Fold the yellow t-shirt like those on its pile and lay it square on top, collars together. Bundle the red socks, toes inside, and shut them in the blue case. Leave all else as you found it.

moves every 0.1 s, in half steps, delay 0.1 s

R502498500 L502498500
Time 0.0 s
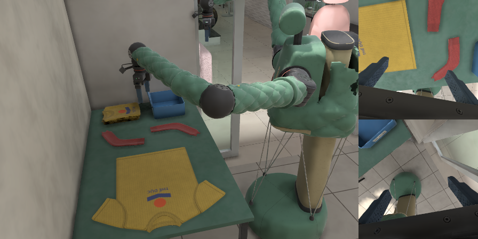C530 R535630723500600500518500598110e648558778 L447653571500600500517500599110e527614474

L505496497500498500500
L510494490500496500500
L518492481500492500500
L526490470500488500500
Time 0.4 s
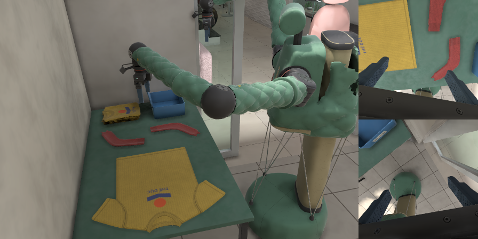C530 R535630724500600500518500598110e648558778 L448652568500600500514500599110e528615472

L532486459500484500500
L537484452500480500500
L545482443500474500500
L550480438500472500500e546504455
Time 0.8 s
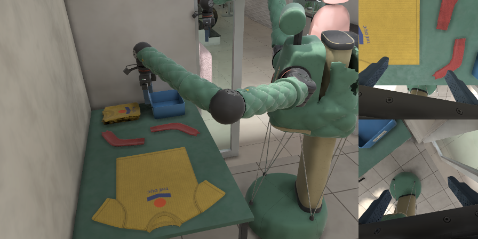C530 R535630723500600500518500598110e648558778 L456649558500600500498500600110e537616463

L552480434500472500500
L555478430500470500500
L557478429500468500500
L555478432500470500500
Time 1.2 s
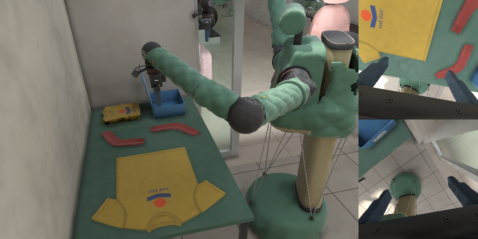C530 R535630723500600500518500598110e648558778 L468645543499600500475500597110e550619451

L552480434500470498500
L552480436500472498500e551516464
L549480440498474500500e546516469
L547480443498476500500e543516473
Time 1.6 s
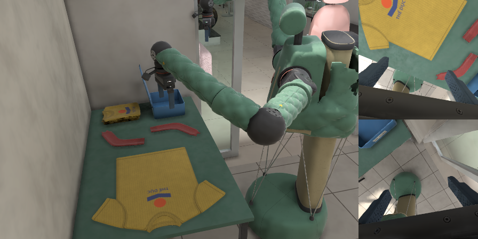C530 R535630723500600500518500598110e648558778 L479642528500600500455500589110e563624442

L539484452500478500500
L533486461500482500500
L525488472500486498500
L517490483498492498500
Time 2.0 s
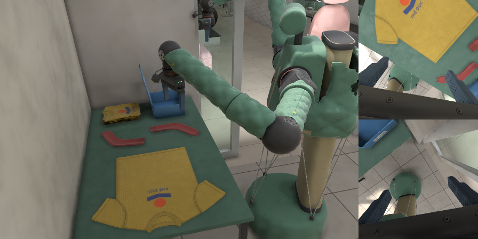C530 R535630723500600500518500598110e648558778 L486639519500600501442499582110e571628437

L510494492498496500500
L506496499
R504498501
hold
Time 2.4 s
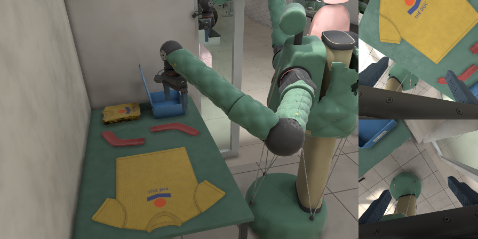C530 R535630723500600500518500598110e648558778 L487639517500600500441500581110e573629436

hold
L502496502
hold
L503492505
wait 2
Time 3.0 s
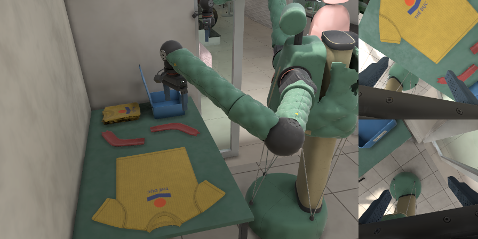C530 R535630723500600500518500598110e648558778 L487638518500600500441500581110e572628436

hold
L504496503
L503496505
L503496509 B500502501
L502496513 B501503502
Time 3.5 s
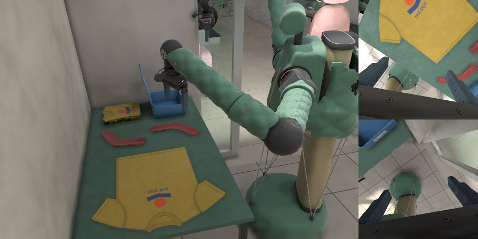C530 R535630723500600500517500598110e648558778 L487638518500600500441500581110e572628436

L502498513 B501503503
L501498516500502500500 B501504504
L500496522 B501505504
L500496524500502500500 B501506505
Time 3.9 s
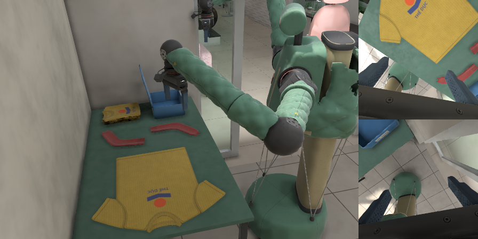C530 R532630719500600500516500599110e645558776 L487638518500600500441500581110e571627435

L501496529500502500500 B501507506
L501496531500502500500 B501508506
L500498533500504500500 B502509506
L500498535 B502510507
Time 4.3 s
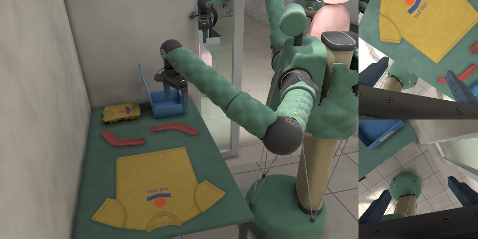C530 R530630714500600500515500599110e641558773 L487638518500600500441501581110e569625432

L499496540500504500500e475478516 B502510508
L499496542 B502510509
L500496545502502502500 B502511509
L500498547500504500500 B502512510
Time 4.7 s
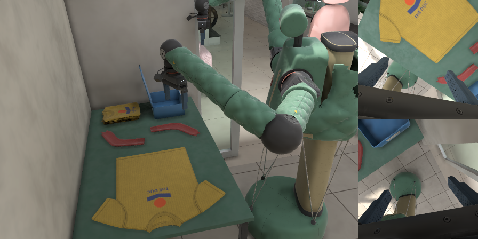C530 R525630705500600500512500599110e635558768 L487638518500600500441500581110e568621429

L500496549500504500500 B502513510
L497496550500504500500 B502514511
L497498550500506500500e465478524 B503514511
L499498553e465476526 B503514511
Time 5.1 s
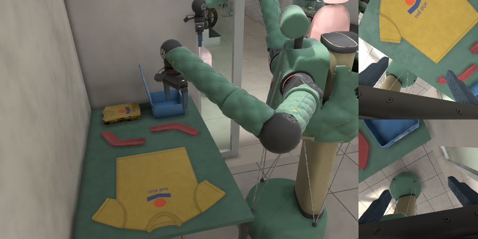C530 R520630696500600500509500600110e628558761 L487638518500600500441501581110e565617425

L498496559502504500500e463478528 B503515512
L498496559502506500500 B503515512
L498496559500506502500 B503516512
L498498560500504502500 B503516513
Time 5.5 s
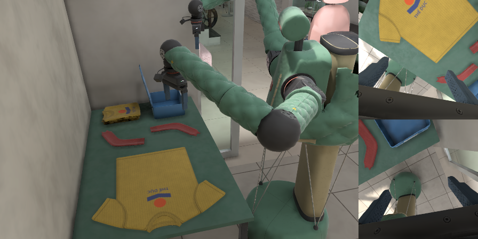C530 R515630685500600500505500600110e621558754 L487638518500600500441500581110e562612421

L499498561500504500500 B503516513
L499496561500506500500 B503516513
L497496562500506500500e455478537 B503517513
L497498564500506500500e457472539 B503517513
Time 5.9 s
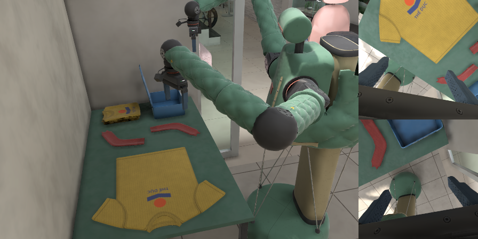C530 R510630673500600500501500600110e612558746 L487638518500600499441500581110e558607417

L498498560502506500500 B503517513
L499496565502504500500 B503517514
L498498560500504500500 B503516513
L497496562500506500500 B503517514
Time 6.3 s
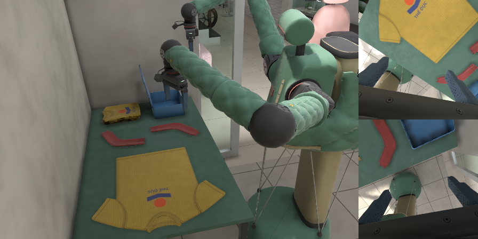C530 R505630659500600500497500600110e605558737 L487638518500600500441500581110e555603414

L498498559500506500500 B503516513
L499498561500506500500e458482541 B503517513
L498498560502504500500e460480542 B503517513
L498496559502504500500 B503516513
